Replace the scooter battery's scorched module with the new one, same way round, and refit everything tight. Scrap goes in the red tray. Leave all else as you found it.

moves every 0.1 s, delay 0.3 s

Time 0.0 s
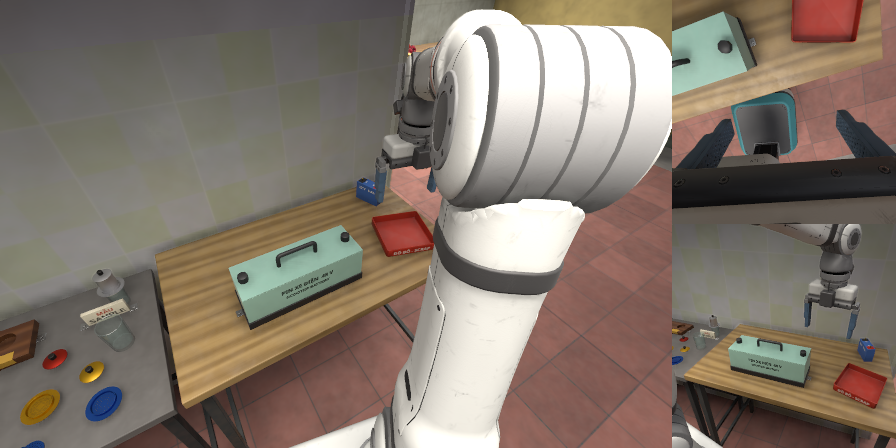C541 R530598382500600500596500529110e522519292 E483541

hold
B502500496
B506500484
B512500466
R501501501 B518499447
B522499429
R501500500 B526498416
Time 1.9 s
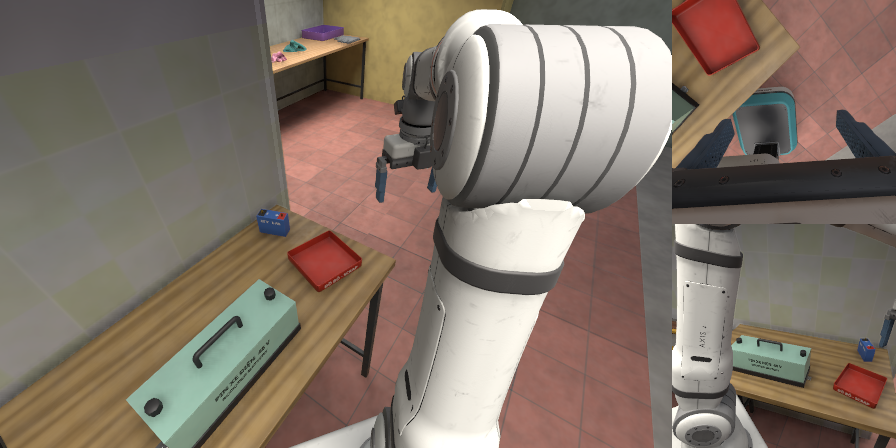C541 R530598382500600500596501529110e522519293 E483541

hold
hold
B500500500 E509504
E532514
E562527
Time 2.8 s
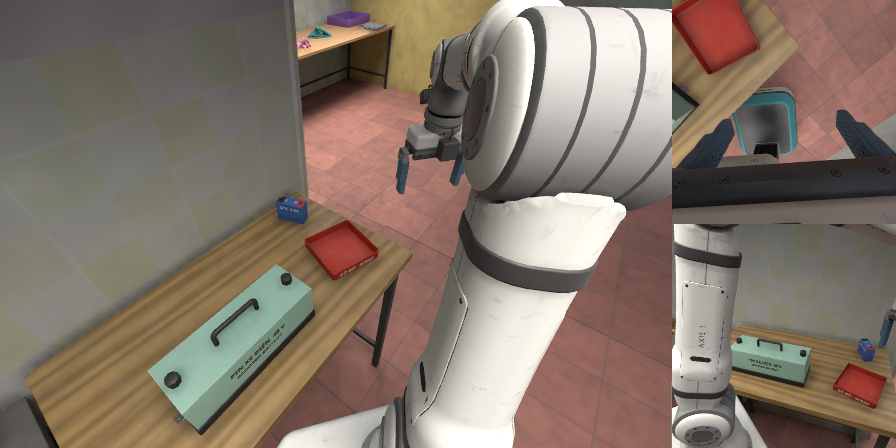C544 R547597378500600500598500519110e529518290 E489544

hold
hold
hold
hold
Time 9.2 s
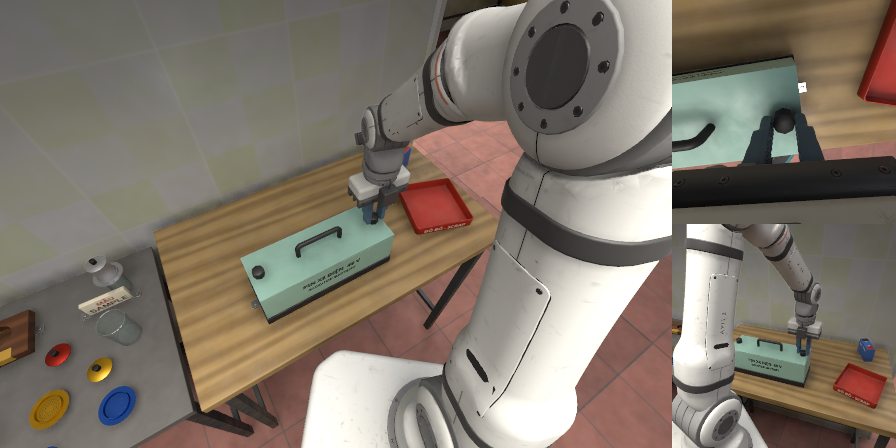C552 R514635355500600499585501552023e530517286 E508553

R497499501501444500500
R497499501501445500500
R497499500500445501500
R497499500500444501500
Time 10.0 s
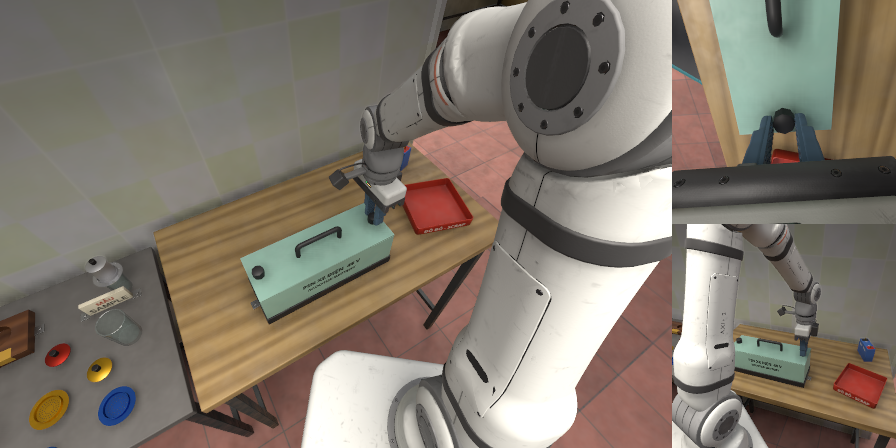C552 R515635355501600500440500580023e530517286 E508553

R498499499499468500500
R498499499500488500500
R499499499500498500500
hold
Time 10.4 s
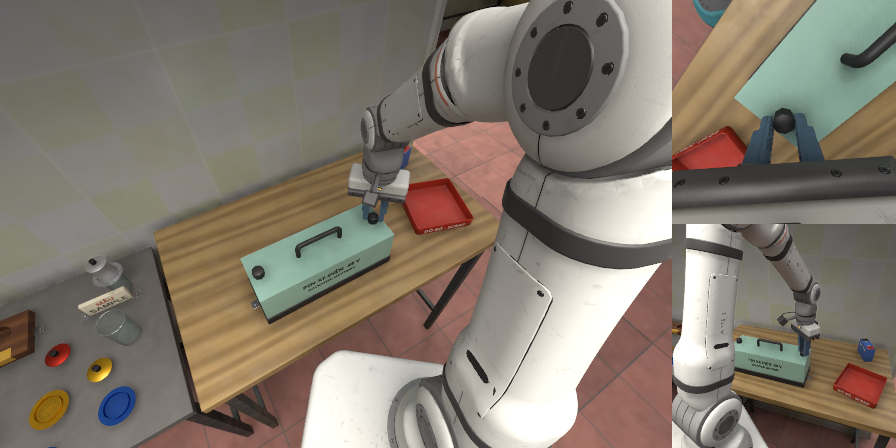C552 R514635355500600501401500512023e530517285 E508553

R500500500500500500500
hold
hold
hold
R499499499500501500510
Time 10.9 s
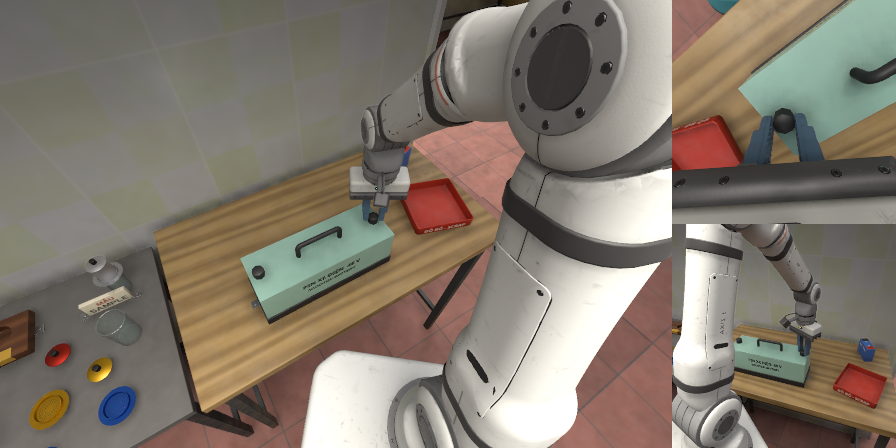C552 R515635355500600501400500501023e530517286 E508553

R499499499500505500508
R499499499500524500500
R499500499500544500500
R500501500500554500500
R500501500500555501500
R500500500500555501500
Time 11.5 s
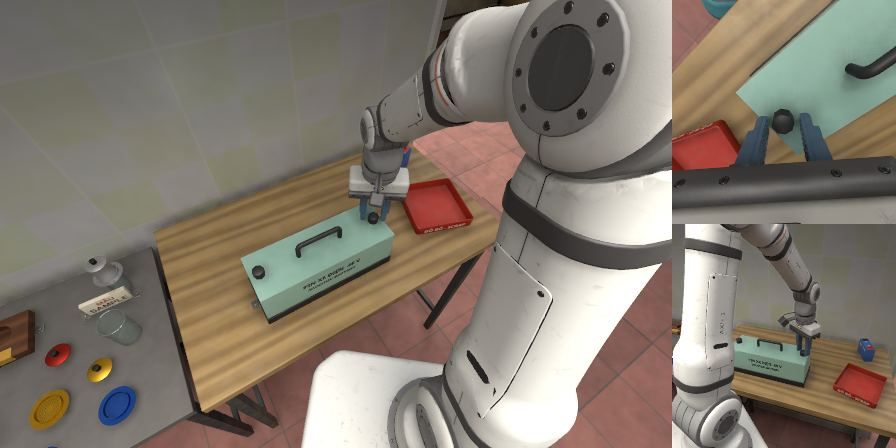C552 R514635355500600501401500516032e530517285 E508553

R500500500500556500500
R500500500500556500500
R500500500500555500500
R501500499500555500500
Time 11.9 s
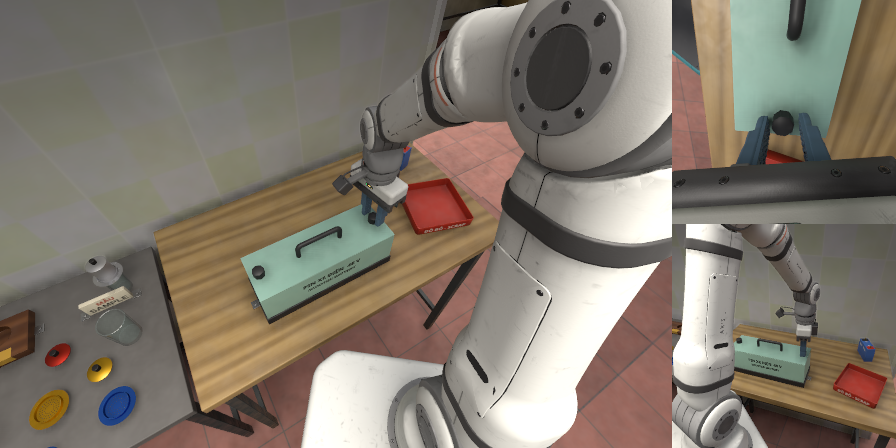C552 R514635355500600500453500588031e530517286 E508553

R500500500500555501500
R500500500500556501500
R500500500500556500500
R500501500500555500500
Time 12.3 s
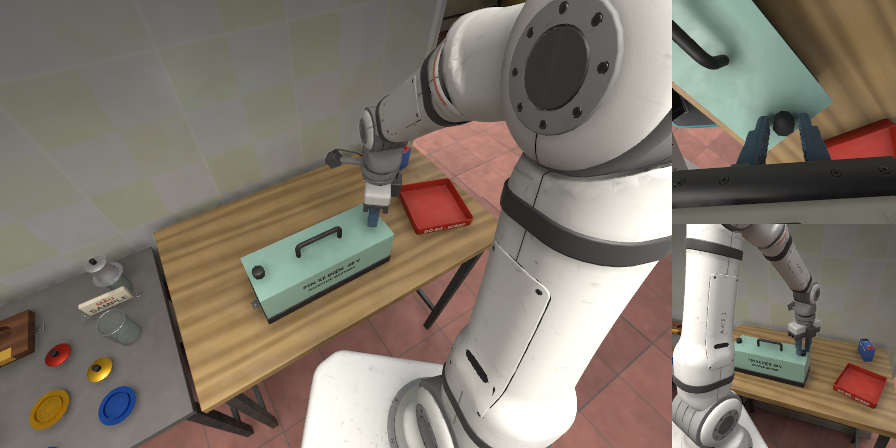C552 R514635355501600500523500597031e530517286 E508553

R500501500500555500500
R501500500500555501500
R500500500500555501500
R500500500500556500500
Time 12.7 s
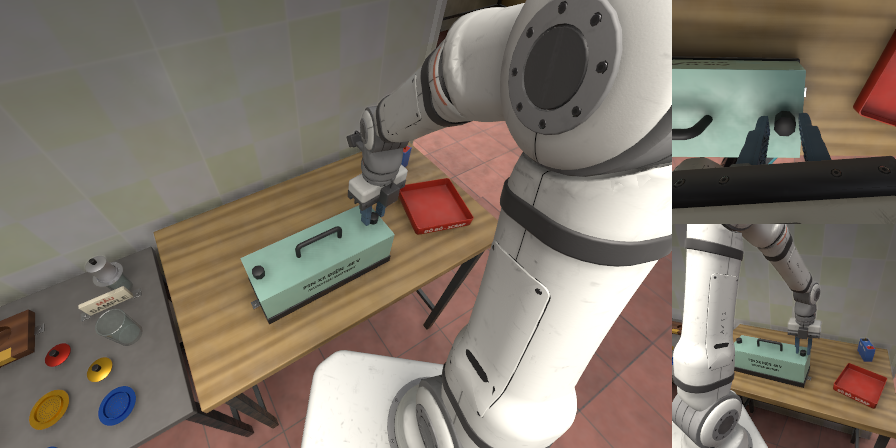C552 R514635355500600500592500540031e530517286 E508553

R500500500500556500500
R500500500500555500500
R500500500500555500500
R500500500500555500500
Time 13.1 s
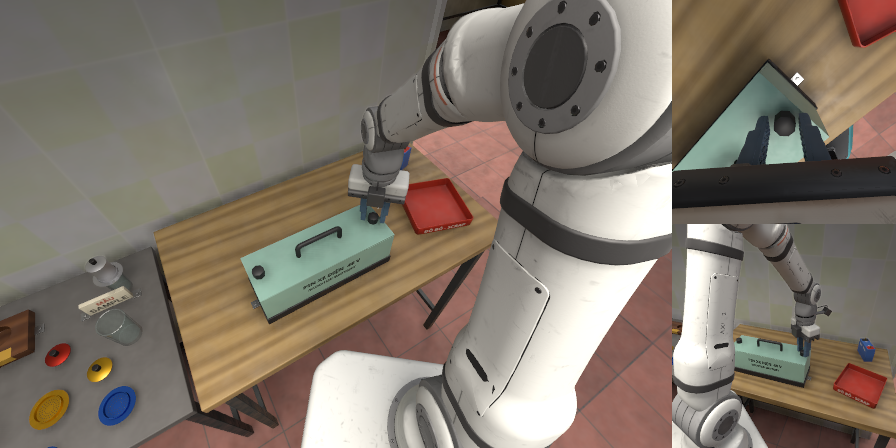C552 R514636355500600500591500460031e530517286 E508553

R500500500501556501500
R500500500501556501500
R500500500500555500500
R500501500500555500500
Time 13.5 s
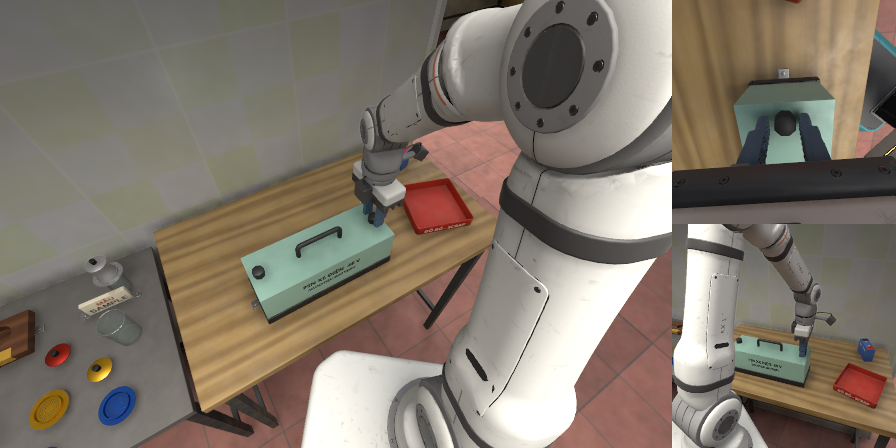C552 R514636355500600500542500409031e530517286 E508553

R500501500500555500500
R500500500500555500500
R500500500500552500469
R500500500501533500500
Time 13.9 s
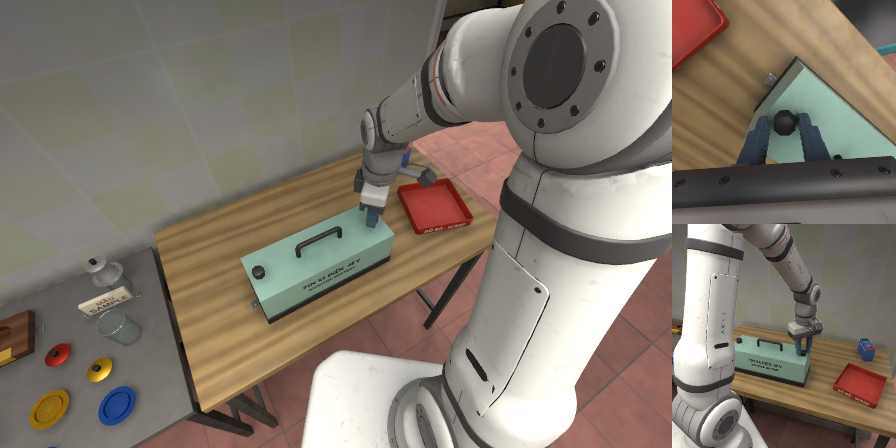C552 R514636355500600500462500408031e530517286 E508553

R501500500501509500500
R500499500500479500500
R500499500499456500500
R500499500500446500500
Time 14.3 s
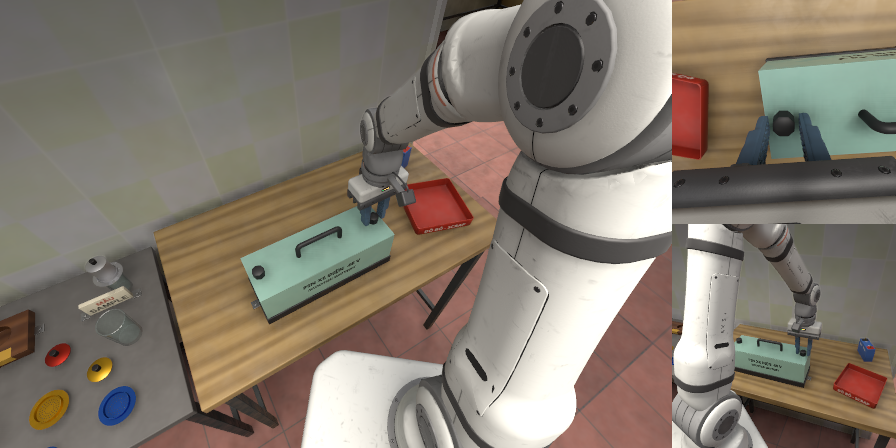C552 R514636355500600500412500453030e530517286 E508553

R500499500500445500500
R500499500500445500500
R501499500500445500500
R501499500500444499500
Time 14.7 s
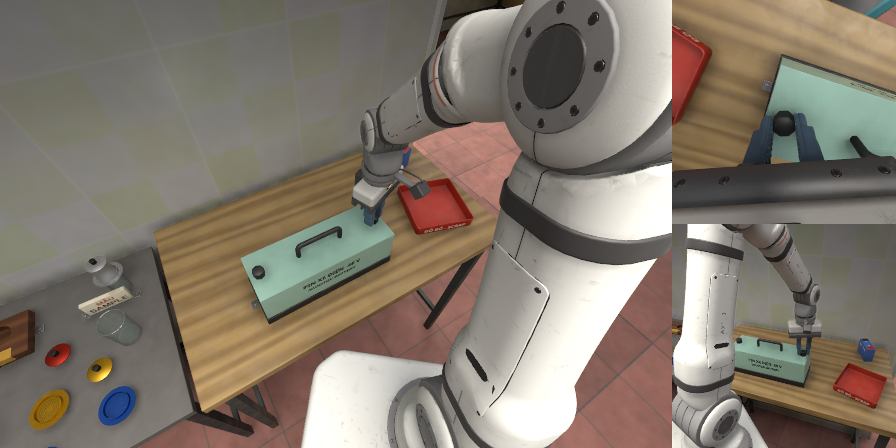C552 R514636355500600500456500410022e530517286 E508553

R501499500500444499500
R501499501500444499500
R501499501500445499500
R501499501500445499500
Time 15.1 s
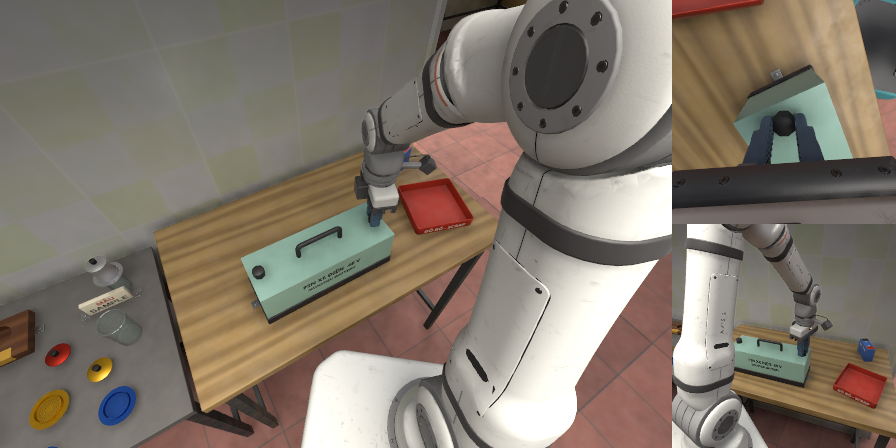C552 R514636355499600500536501407022e530517286 E508553

R500499501500444499500
R500499501500444499500
R500499501500444499500
R500499501500444499500
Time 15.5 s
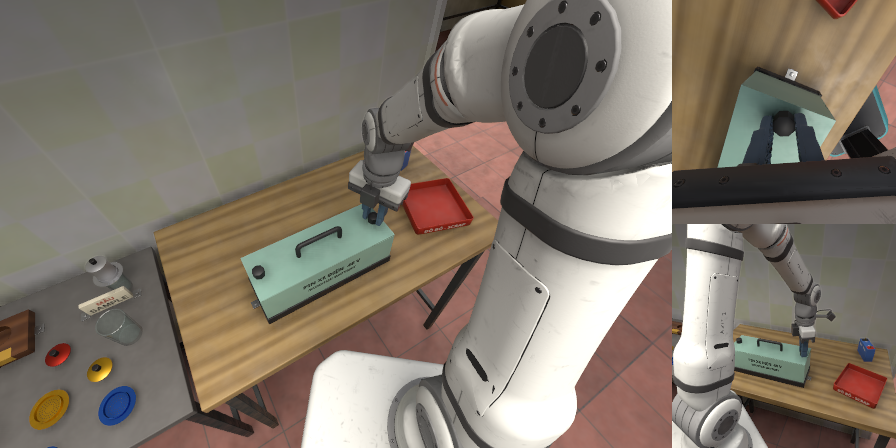C552 R514636355499600500593501463022e530517286 E508553

R500499501501444499500
R500499501501445499500
R499499501501445499500
R499499501501444499500
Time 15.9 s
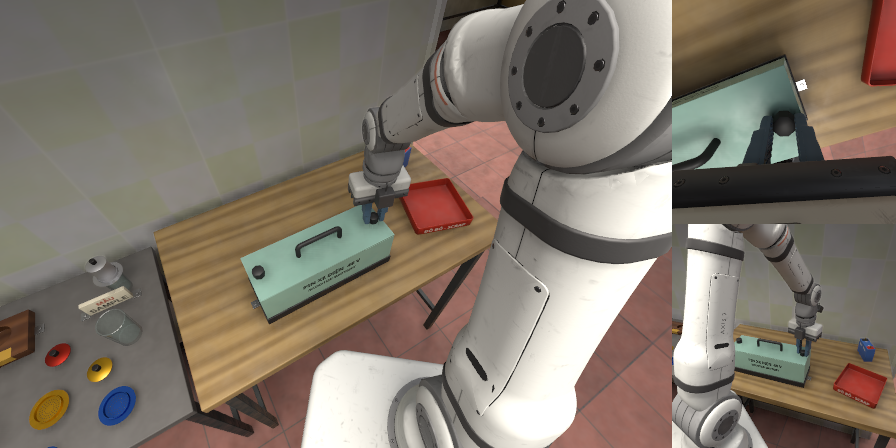C552 R514636355499600499594501534022e530517287 E508553

R499499501501444499500
R499499501501444499500
R499499501501444500500
R499499500501445500500
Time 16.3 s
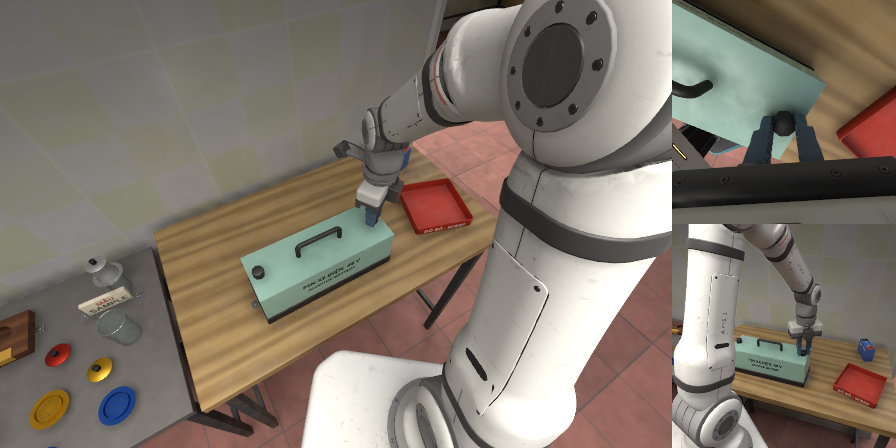C552 R515636355500600499539501592022e530517287 E508553

R499499500501445500500
R499499500501444500500
R499499500501444500500
R499499500500444500500
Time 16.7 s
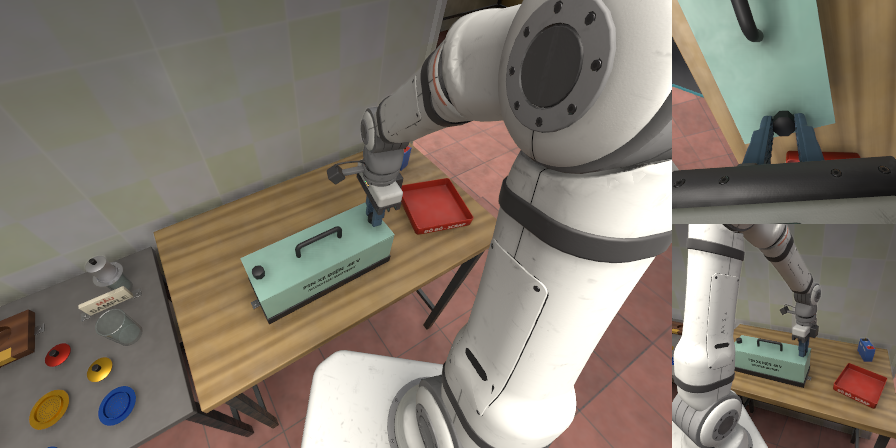C552 R515636355500600499449501586022e530517286 E508553

R499499500500448500500
R500500500500468500500
R500500500500488500500
hold
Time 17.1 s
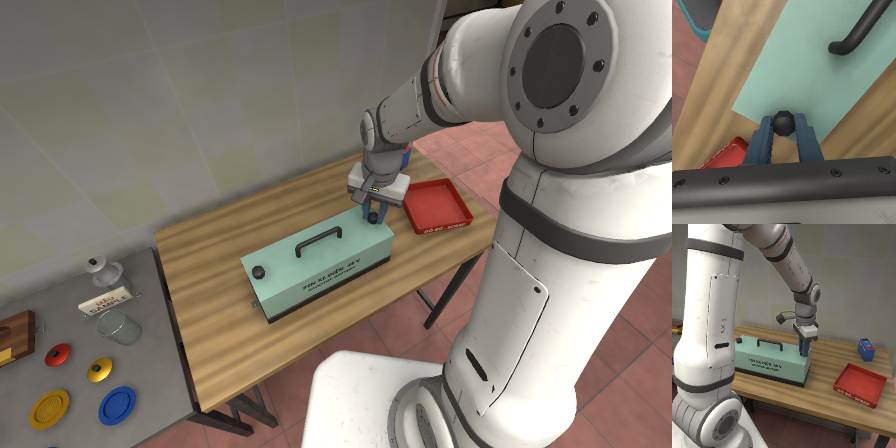C552 R514636355500600500402500521022e530517286 E508553

hold
R500500500500501500510
R500500500500505500509
R500500500500524500500
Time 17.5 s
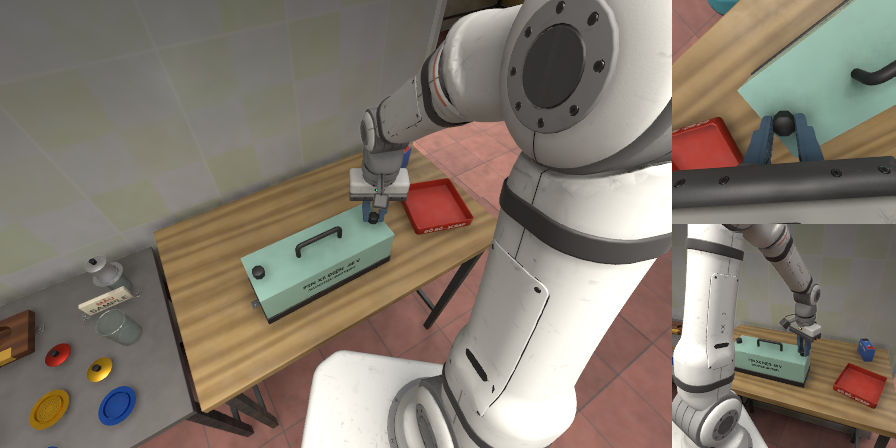C552 R514636355500600500400500502022e530517286 E508553

R500499500500543500500
R500499499500553500500
R500500499500555500500
R500500500500556500500
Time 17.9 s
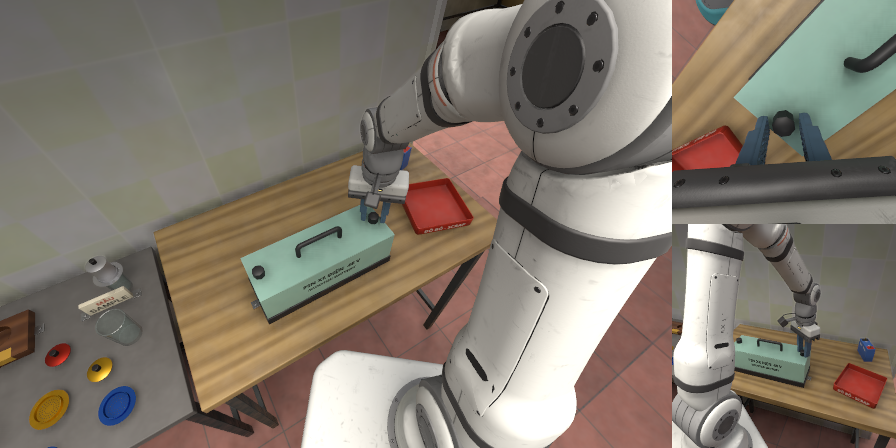C552 R515636355500600500403500526031e530517286 E508553

R500500500501556500500
R500500500501555500500
R500500500500555501500
R500500500500555501500
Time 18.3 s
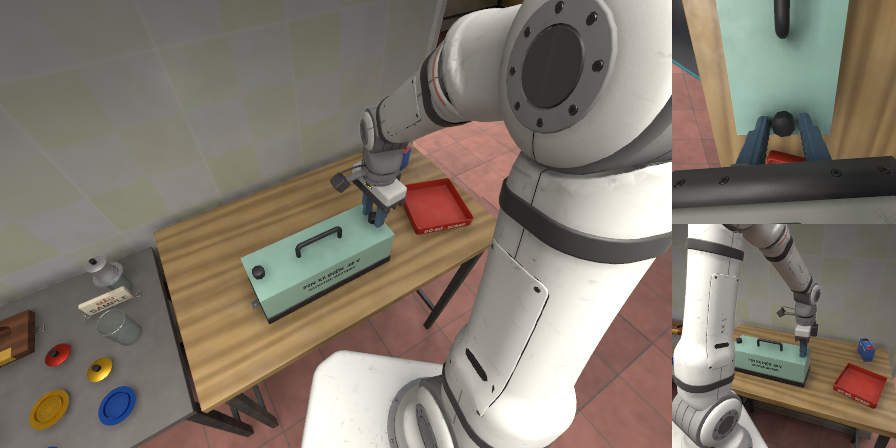C552 R514636355501600500462500593031e530517286 E508553

R500500500500555500500
R500499500500556500500
R500500500500556500500
R500500500500555501500
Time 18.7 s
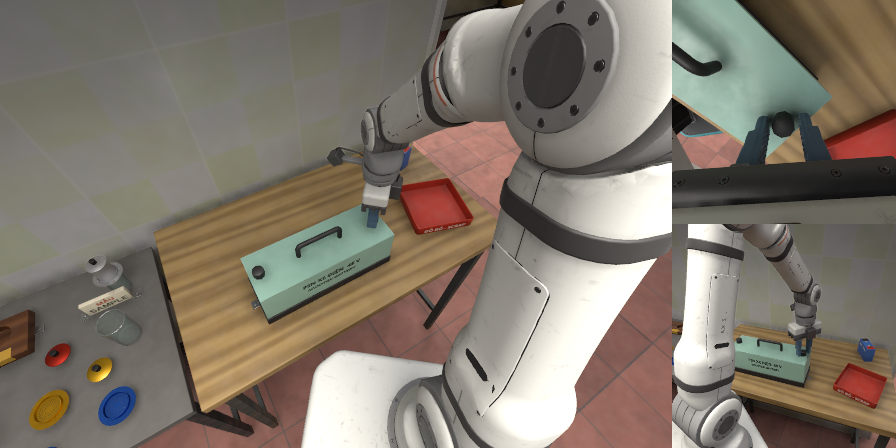C552 R514636355500600500532500595031e530517286 E508553

R500500499500555501500
R500500500500556500500
R500500500500556500500
R500500500500555500500
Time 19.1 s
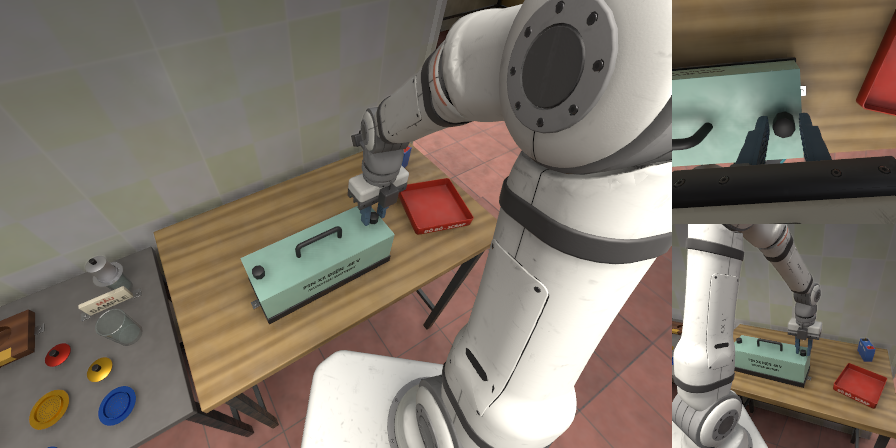C552 R514636355500600500592500540031e530517286 E508553

R500499500500555500500
R500499500500555501500
R500500500500555501500
R500500500500556500500
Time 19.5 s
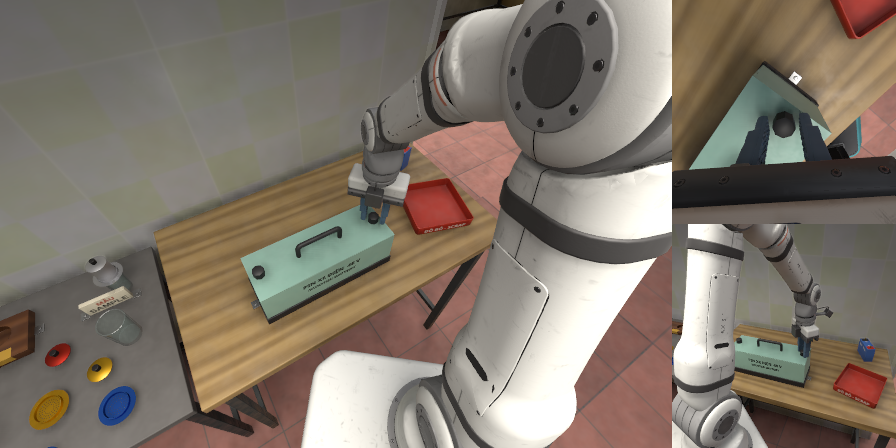C552 R515636355500600500592500460031e530517286 E508553

R500500500500556500500
R500500500500555500500
R500500500501555500500
R500500500501555500500
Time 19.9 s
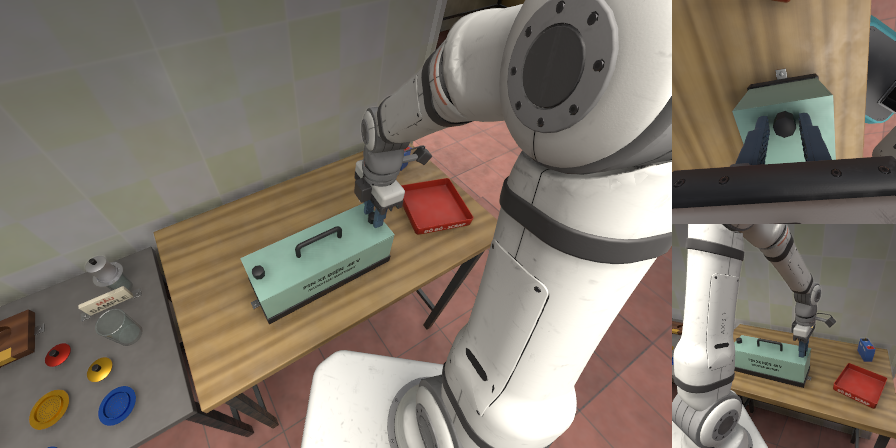C552 R514636355500600500532500405031e530517286 E508553

R500499500500555500500
R500499500500556501500
R500500500500552501469
R500500499500533500500
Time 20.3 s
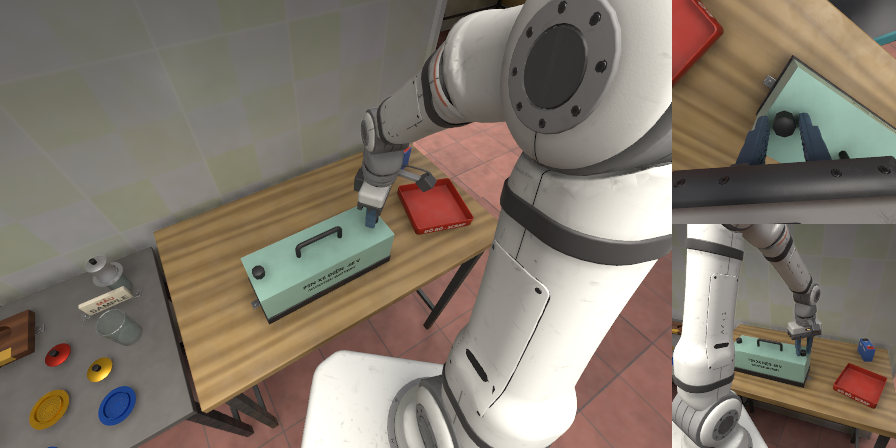C552 R515636355500600500453500412031e530517286 E508553

R500500500500509500500
R500500500500479500500
R500500500500456500500
R500500500500446500500
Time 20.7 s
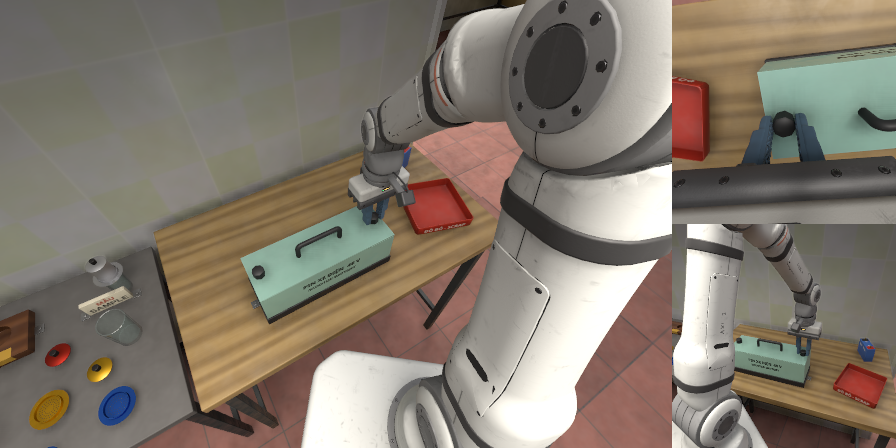C552 R514636355500600500411500454023e530517286 E508553

R500500500500444499500
R500500500500444499500
R500500500500445500500
R500500500500445500500
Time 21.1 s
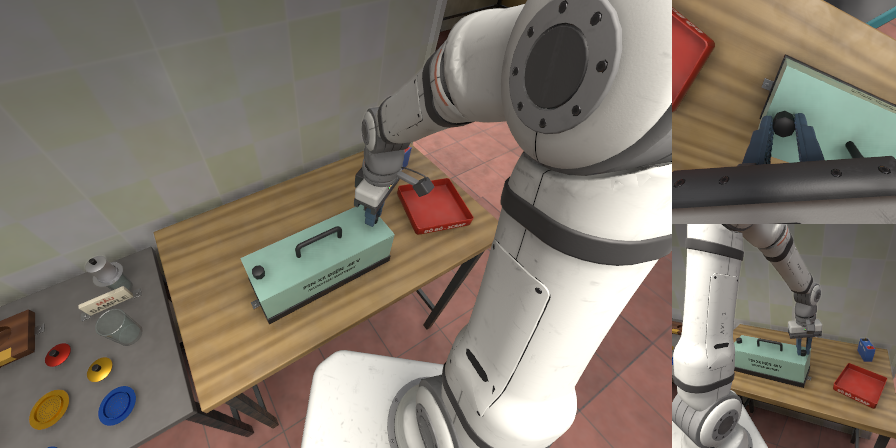C552 R514636355499600500455500410023e530517286 E508553

R500500500500444500500
R500500500500444500500
R500500500500445500500
R500500500500445500500
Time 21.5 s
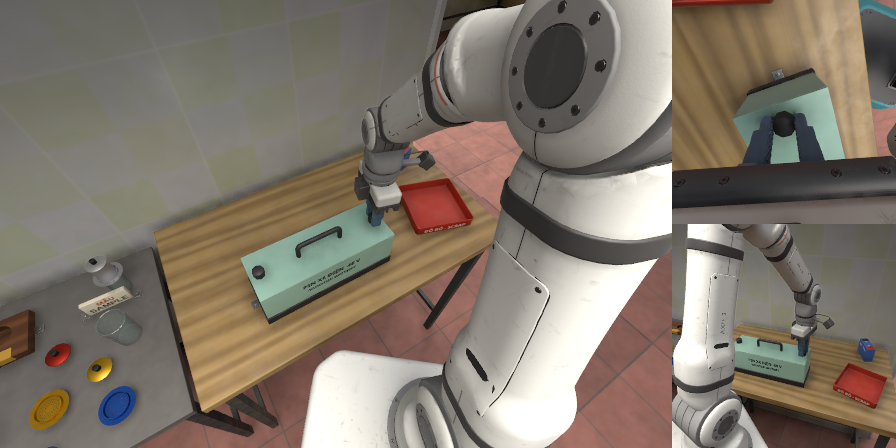C552 R514636355500600500536500407023e530517286 E508553

R500500500500444500500
R500500500500444500500
R500500500500445500500
R500500500500445500500
